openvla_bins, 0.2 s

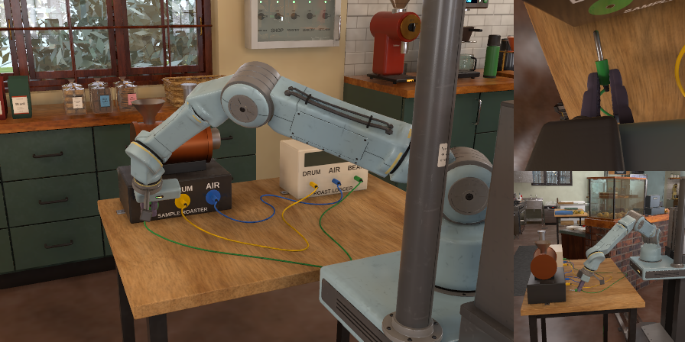R -272 101 1313, -16 74 65, 93 -11 35, 12. Camera 1344, 0 -95 -30

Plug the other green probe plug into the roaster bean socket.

127 128 131 128 128 128 0
